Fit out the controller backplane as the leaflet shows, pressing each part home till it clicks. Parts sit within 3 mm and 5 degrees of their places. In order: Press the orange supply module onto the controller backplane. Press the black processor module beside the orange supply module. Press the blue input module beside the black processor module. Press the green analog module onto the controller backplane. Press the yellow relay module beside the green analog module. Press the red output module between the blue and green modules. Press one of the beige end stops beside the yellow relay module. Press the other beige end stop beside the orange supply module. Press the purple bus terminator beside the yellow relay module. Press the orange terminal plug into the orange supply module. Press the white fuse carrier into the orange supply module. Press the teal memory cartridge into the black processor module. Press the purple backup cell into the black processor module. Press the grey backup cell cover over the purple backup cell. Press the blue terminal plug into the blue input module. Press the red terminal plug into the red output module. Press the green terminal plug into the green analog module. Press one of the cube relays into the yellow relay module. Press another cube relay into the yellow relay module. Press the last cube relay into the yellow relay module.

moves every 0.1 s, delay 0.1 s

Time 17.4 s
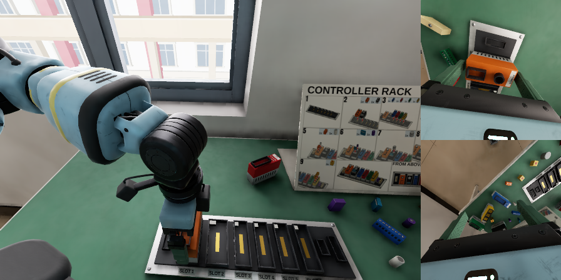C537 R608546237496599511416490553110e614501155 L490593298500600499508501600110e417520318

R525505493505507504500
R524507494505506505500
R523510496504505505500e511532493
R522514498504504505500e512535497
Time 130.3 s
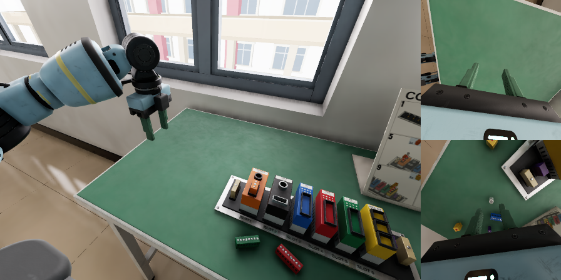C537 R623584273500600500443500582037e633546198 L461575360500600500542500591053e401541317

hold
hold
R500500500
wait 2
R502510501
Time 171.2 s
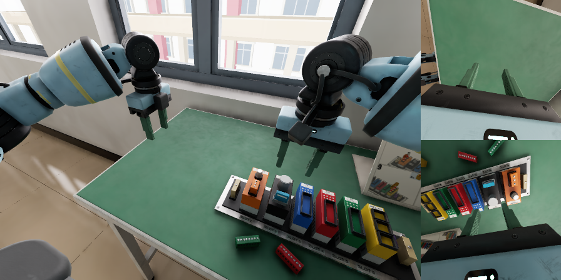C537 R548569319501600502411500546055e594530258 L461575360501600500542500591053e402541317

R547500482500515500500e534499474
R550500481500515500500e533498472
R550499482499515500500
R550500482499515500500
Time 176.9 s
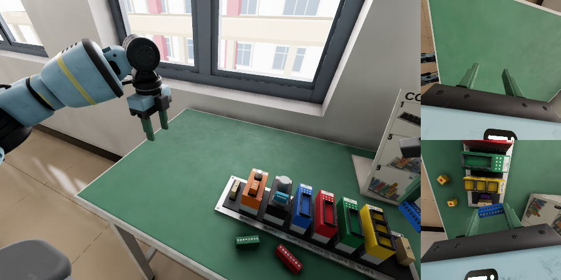C537 R595578297500600500515500599051e624537227 L461576360500600500542500591053e401542317

R448497514500510500500
R448497514500510501500e477493530
R449498513500511501500
R452500513500512500500
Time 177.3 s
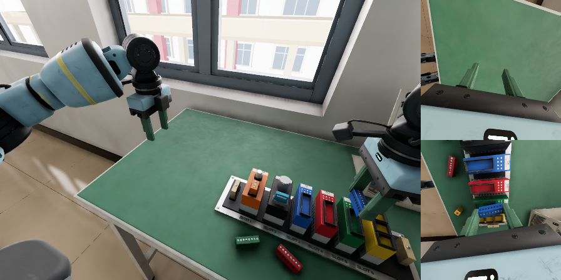C537 R572577303500600500531500595051e615535240 L461575360500600500542500591053e401542317

R462502511500508500500
R474506507500504500500
R486506503
R495505501
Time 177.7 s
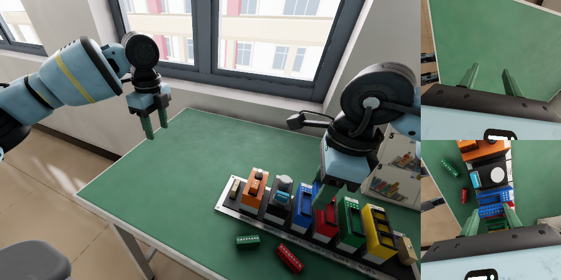C537 R554578308500600500543500590051e604534251 L461574360500600500542500591053e401541317

R499503500
hold
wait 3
R500501500
R500503500
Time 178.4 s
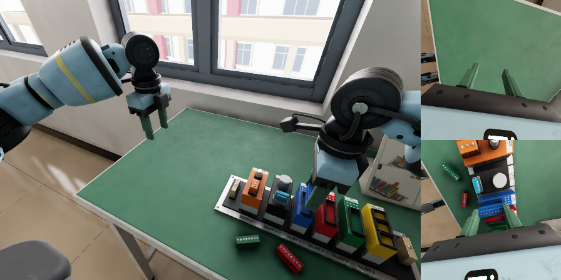C537 R553579308500600500543500590051e604534251 L461574360500600500542500591053e401541317

R500504500500500501500
R500504500
R499504500
R499505500500501500500
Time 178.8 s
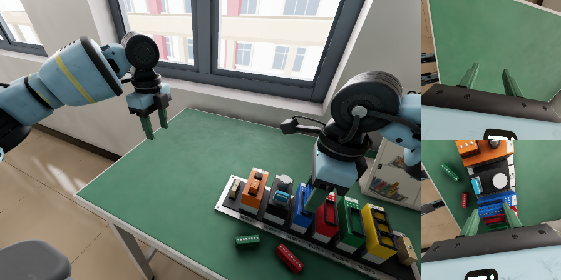C537 R553580308499600500543500590051e605535251 L461574360500600500542500591053e401541317

R500506500
R501506500
R500506499
R500508499
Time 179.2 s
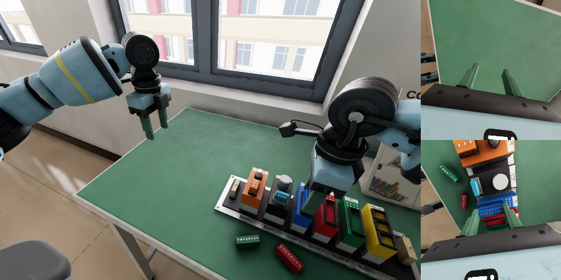C537 R553582308499600501544500590051e605536251 L461574360500600500542500591053e401541317

R500510499
R500511499
R500513499
R500513499
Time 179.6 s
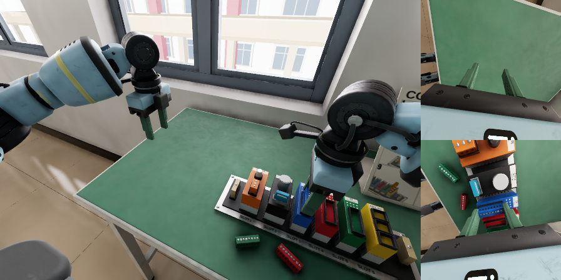C537 R553583308499600501544499590051e605537251 L461574360500600500542500591053e401541317

R500513499
hold
hold
R500508499
R500503499499500501510
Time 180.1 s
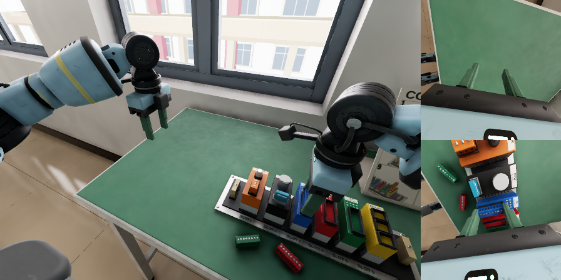C537 R553583308499600502544499590051e605537251 L461574360501600500542500591053e402541317

R500502499
hold
hold
R500498500
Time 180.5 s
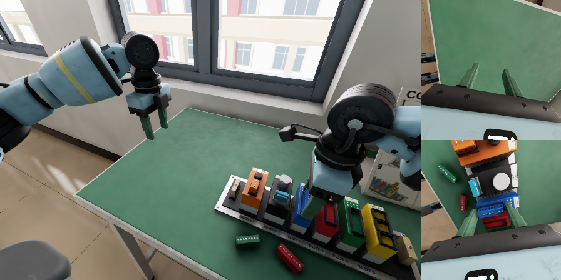C537 R553584308499600501544500590061e606537250 L461574360500600500542500591053e401541317

R500488501
R499477500500499500513
R497474495500494500500
R494478490500489499500
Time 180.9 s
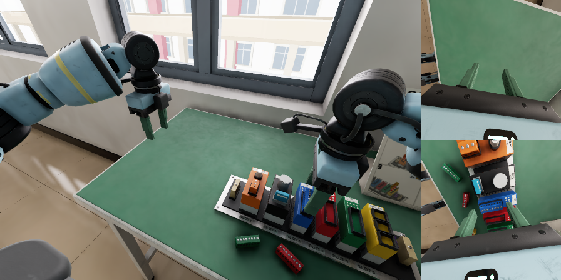C537 R553577308498600501542500591073e605535250 L461574360500600500542500591053e401541317

R492486487500481499500
R490493485500475500500e501494498
R490498483500473500500
R489500482500472500500
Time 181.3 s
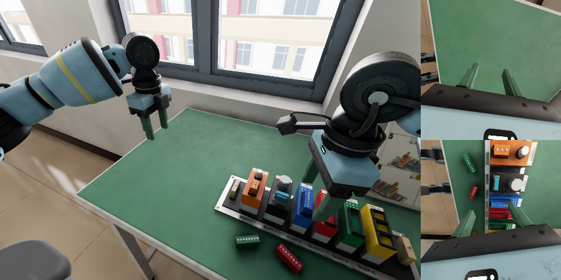C537 R549573302499600501512499599074e605532250 L461575360501600500542500591053e401542317

R489502482499472500500
R489501483500473500500
R490502484500473500500
R491505485500473500500
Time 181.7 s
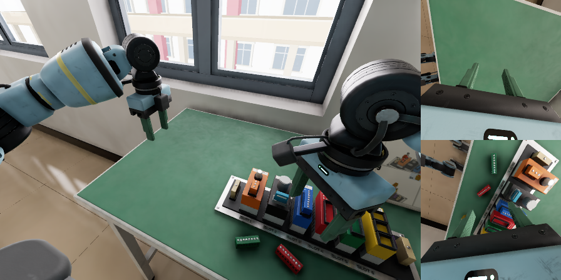C537 R544573294500600501470499595074e606533249 L461575360500600500542500591053e401542317

R491510486500476500500
R492514487500481500500
R494519490500489500500
R496522493
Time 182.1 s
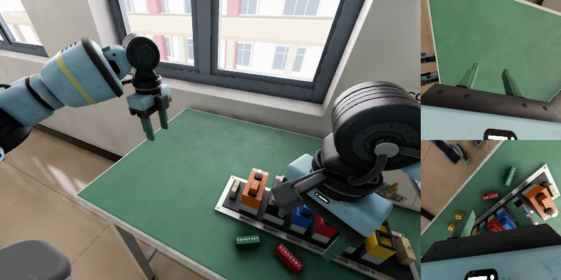C537 R541578288500600501441500581074e606537249 L461575360500600500542500591053e401542317

R498517497
R500509499
R500503500
R500501500
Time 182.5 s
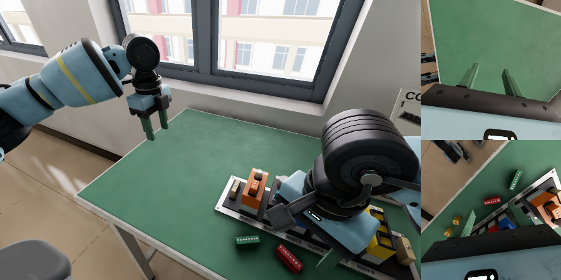C537 R540585287500600500440500580074e607541249 L461575360500600500542500591053e401542317

hold
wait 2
R502511502
R504523504e503509498
R505531504
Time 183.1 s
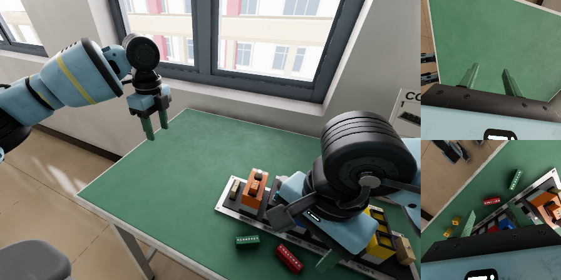C537 R540586287500600500440500580074e607542249 L461575360500600500542500591053e401542317

R504534503
R502531501
R500524500500500500500
R500515500
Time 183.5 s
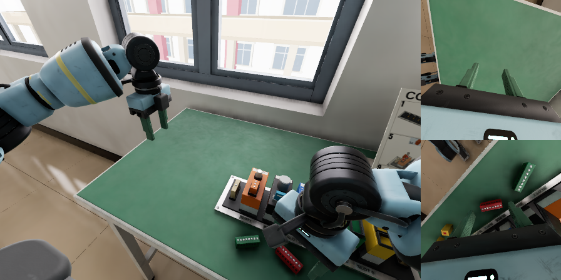C537 R542601289500600500440500580074e608550248 L461575360500600500542500591053e401542317

R500509500
hold
hold
hold
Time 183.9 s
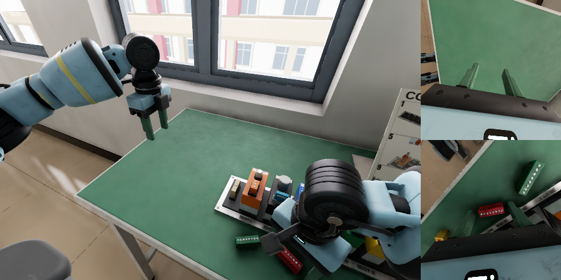C537 R542605289500600500440500580074e608551248 L461575360500600500542500591053e401542317

R499500500500500500460
R500500500500500500460
R500500500500500500460
R500500500500500500460
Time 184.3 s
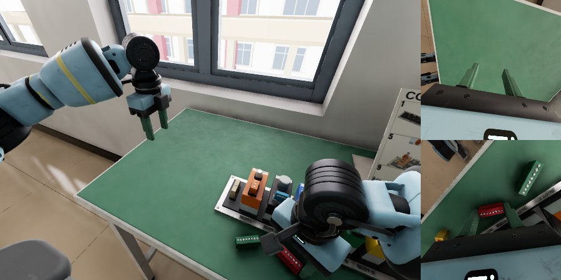C537 R542605289500600500440500580051e608551248 L461575360500600500542500591053e401542317

R500500500500500500490
R500500500500500500490
R500494500500500500490
R500482500
R500467501
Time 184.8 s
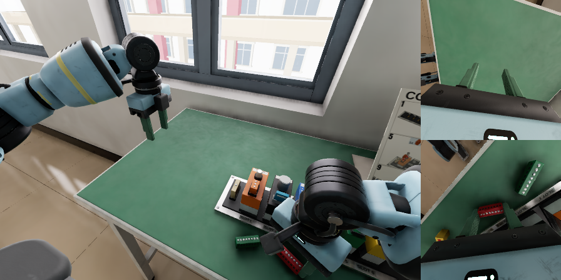C537 R542604289500600500440500580051e608551248 L461575360500600500542500591053e401542317

R501454501
R504449503499502500500
R509451507499504500500e500472498
R513462509500511500500e500476497
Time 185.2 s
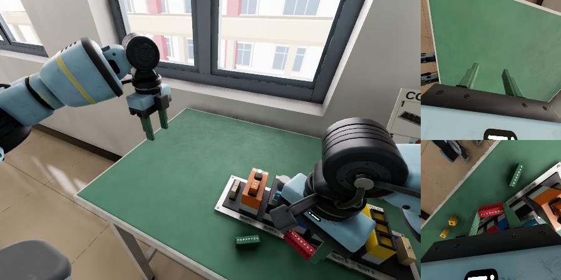C537 R543586289500600500441500581051e608541249 L461575360500600500542500591053e401542317

R513477509500520500500e503484495
R514489509500526500500
R516493510500528499500
R517497510499527499500
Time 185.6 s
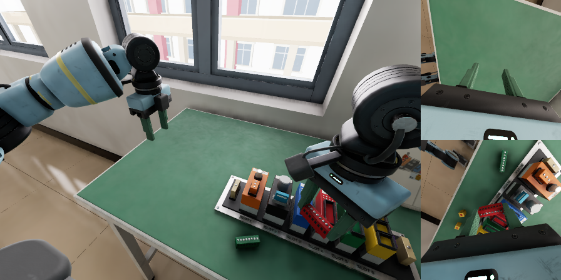C537 R548574293500600500465500594051e609534247 L461575360500600500542500591053e401542317

R517499512500527500500
R517501512500527500500
R516502511500527499500
R514503509500527499500
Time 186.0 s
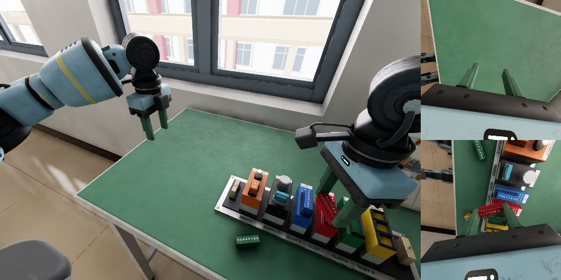C537 R556573298500600499506501600051e610533245 L461575360500600500542500591053e401542317

R512503508500526500500
R511507507500519500500
R512513507500509500500
R509514506
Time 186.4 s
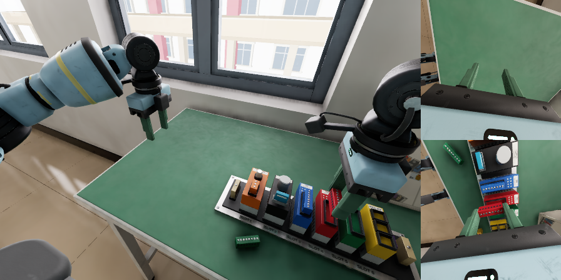C537 R562575302500600500542501591051e611534244 L461575360500600500542500591053e401542317

R504510503
R501506501
hold
hold
